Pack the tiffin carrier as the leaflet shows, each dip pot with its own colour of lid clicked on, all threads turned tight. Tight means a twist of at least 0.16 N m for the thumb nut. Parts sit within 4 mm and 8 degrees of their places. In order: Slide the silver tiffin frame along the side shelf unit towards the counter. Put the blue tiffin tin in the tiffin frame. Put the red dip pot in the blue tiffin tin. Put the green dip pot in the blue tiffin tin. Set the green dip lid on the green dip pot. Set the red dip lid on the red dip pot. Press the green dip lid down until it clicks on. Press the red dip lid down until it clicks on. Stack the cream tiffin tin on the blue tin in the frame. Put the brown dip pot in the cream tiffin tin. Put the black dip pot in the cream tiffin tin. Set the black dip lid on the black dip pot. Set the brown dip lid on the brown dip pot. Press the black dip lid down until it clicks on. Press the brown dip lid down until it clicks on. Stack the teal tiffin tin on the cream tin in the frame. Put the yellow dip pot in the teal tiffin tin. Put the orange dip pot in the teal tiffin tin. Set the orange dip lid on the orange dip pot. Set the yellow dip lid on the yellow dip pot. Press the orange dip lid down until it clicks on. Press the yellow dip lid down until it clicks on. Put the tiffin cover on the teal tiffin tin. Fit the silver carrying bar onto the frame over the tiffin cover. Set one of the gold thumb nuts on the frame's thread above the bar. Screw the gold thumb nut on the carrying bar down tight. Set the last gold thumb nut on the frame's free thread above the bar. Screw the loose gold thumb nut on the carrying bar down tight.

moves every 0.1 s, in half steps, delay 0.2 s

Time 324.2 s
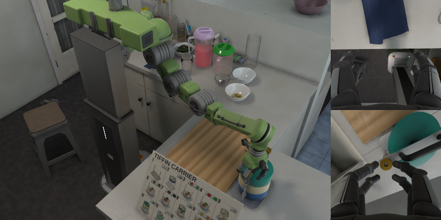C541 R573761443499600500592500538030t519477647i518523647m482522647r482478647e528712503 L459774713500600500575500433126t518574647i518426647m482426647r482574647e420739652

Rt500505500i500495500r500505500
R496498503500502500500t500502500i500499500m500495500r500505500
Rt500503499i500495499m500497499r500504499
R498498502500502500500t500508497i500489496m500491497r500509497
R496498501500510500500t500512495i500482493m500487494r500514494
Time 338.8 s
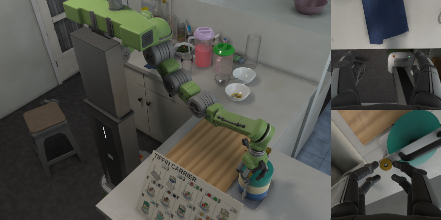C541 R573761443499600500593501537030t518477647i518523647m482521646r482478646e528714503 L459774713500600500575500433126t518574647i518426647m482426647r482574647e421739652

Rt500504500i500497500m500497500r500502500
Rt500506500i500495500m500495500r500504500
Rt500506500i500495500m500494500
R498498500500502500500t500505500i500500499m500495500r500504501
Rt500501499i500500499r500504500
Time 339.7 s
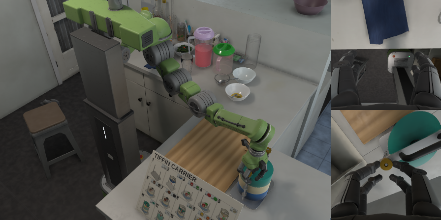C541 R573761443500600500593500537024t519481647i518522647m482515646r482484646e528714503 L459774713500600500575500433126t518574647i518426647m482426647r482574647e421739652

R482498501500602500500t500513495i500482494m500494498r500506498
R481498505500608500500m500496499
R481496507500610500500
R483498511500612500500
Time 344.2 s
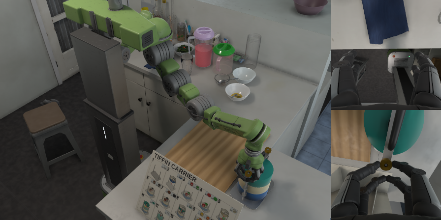C541 R568761444499600500578500437022t518482646i518520646m482506642r482494642e525721504 L459774713500600500575500433126t518574647i518426647m482426647r482574647e421739652

R491498518500610500500
R495498517500604500500
R498498512500568500500
hold
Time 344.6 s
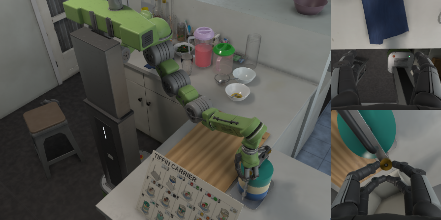C541 R567761447500600500512500401022t518482646i518520646m482506642r482494642e525725505 L459774713500600500575500433126t518574647i518426647m482426647r482574647e421739652

Rt500511496i500485495m500498499r500502499
Rt500507498i500490497m500502501r500498501
Rt500506498i500491498m500504502r500496502
hold
hold
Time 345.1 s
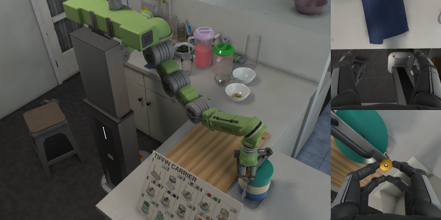C541 R567761447500600500500500400023t518482647i518521647m482508643r482492643e525725506 L459774713500600500575500433126t518574647i518426647m482426647r482574647e421739652

R498498502
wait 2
Rt500503499i500495499
R498498500500492500500t500499500i500499500
R499498494500456500500i500501500m500501500r500499500
R500498490500418500500t500498500i500502500m500502500r500498500
R502498486500396500500t500498500i500502500m500503500r500497500
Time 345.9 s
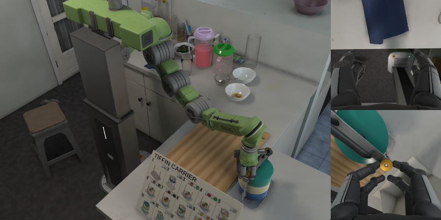C541 R567761447500600500502500400025t518481647i518522647m482510644r482490644e525725506 L459774713500600500575500433126t518574647i518426647m482426647r482574647e421739652

R504498485500390500500t500497500i500503500m500504500r500496500
R506498487500390498500m500506501r500494501
R511496490500390498500i500500499m500508502r500492502
R511498494500390500500i500498500m500507502r500492502
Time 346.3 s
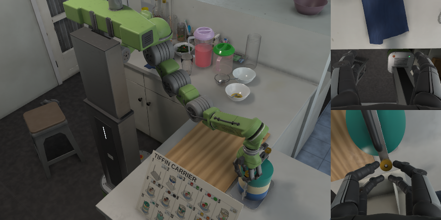C541 R568761445499600500563501423030t518479647i518524647m482513644r482488644e525722504 L459774713500600500575500433126t518574647i518426647m482426647r482574647e421739652

R514498498500390500500i500498500m500506502
R514498500500390500500i500499500r500496501
R514498502500396500500
R509498503500434500500
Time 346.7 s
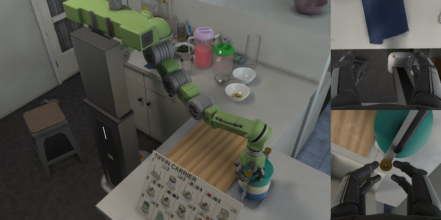C541 R571761443500600500600500500030t518477647i518523647m482521646r482479646e527716503 L459774713500600500575500433126t518574647i518426647m482426647r482574647e421739652

R502496502500474498500
hold
hold
hold
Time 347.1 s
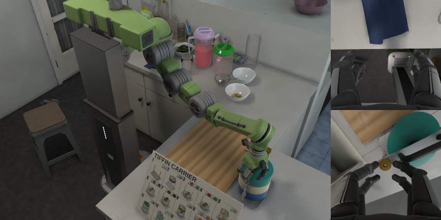C541 R573761443500600500592500539030t518477647i518523647m482522647r482478647e528715503 L459774713500600500575500433126t518574647i518426647m482426647r482574647e421739652

R496500501
hold
R494500501
hold
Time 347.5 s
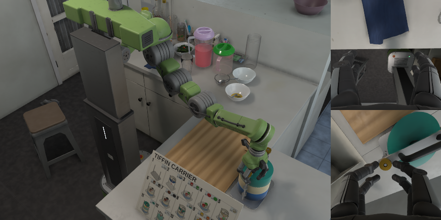C541 R573761443500600500592500539030t518477647i518523647m482522647r482478647e528715503 L459774713500600500575500433126t518574647i518426647m482426647r482574647e421739652

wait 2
R498498500t500505500i500495500m500495500r500505500
R498498500500502500500
Rt500505500i500495500m500495500r500505500
R496500501500502500500t500501500i500498500m500499500r500501500
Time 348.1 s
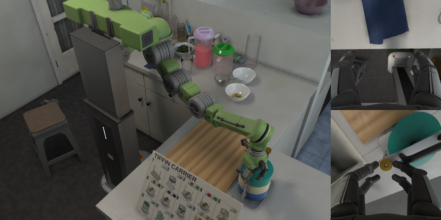C541 R573761443500600500592500538026t518479647i518522647m482521647r482479647e528715503 L459774713500600500575500433126t518574647i518426647m482426647r482574647e421739652

R496500501500502500500t500506498i500492497m500494498r500506498
R496498499500510500500t500510496i500485494m500488495r500512495
R491498497500542500500t500512495i500481493m500485494r500515494
R486498498500580500500i500482493
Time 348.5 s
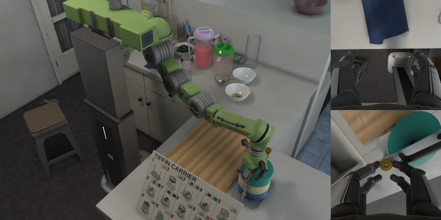C541 R573761443500600500593500537024t518481647i518521647m482517646r482483646e528715503 L459774713500600500575500433126t518574647i518426647m482426647r482574647e421739652

R482498501500602500500t500513496i500481494m500493498
R480498503500608500500
R481498507500610500500
R483498511500612500500
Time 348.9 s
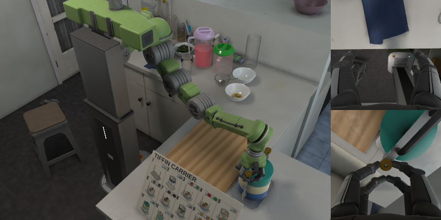C541 R570761443500600500598500481022t518482647i518519647m482506642r482493642e526718503 L459774713500600500575500433126t518574647i518426647m482426647r482574647e421739652

R486498512500610500500
R488500514500610500500
R490498516500610500500
R493498517500604500500
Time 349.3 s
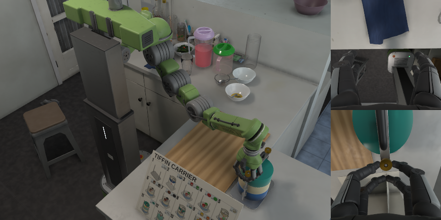C541 R568761444500600500564500423022t518482647i518520647m482506643r482493642e525722504 L459774713500600500575500433126t518574647i518426647m482426647r482574647e421739652

R496500511500566500500
R497500505500526500500
Rt500512495i500482493m500497498r500504499
hold
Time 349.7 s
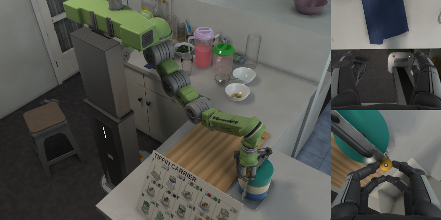C541 R567761447500600500501500400022t518482647i518519647m482506643r482493642e524726506 L459774713500600500575500433126t518574647i518426647m482426647r482574647e421739652

Rt500509497i500487495m500498499r500503499
Rt500503499i500496499m500499500r500501499
R498498500502492500500t500499500i500501500m500500501r500499500
R497498494500456500500t500499500i500501500m500501500r500498500
R498498488500418500500t500498500i500502500m500502500r500498500
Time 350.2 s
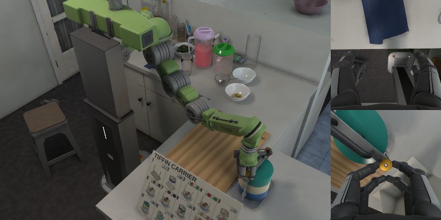C541 R567762447500600500500500400023t518481647i518520647m482507643r482493643e524726506 L459774713500600500575500433126t518574647i518426647m482426647r482574647e421739652

R502498486500396500500t500498500i500502500m500503500r500497500
R506498485500390500500t500495500i500504500m500508501r500493501
R508498489500390500500t500497499i500502499m500511502r500490502
R511496490500390500500i500500499m500511503r500490503
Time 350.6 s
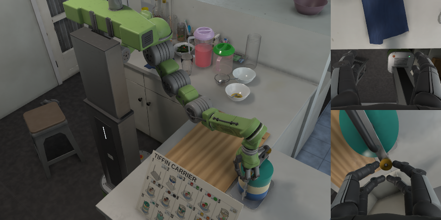C541 R567762445500600500547501412028t518479647i518523647m482508643r482491643e525723504 L459774713500600500575500433126t518574647i518426647m482426647r482574647e421739652

R513496494500390498500m500508502r500492502
R514498496500390498500t500501500m500505501r500495502
R514500500500390500500i500499500r500497501
R514498502500396500500r500498501
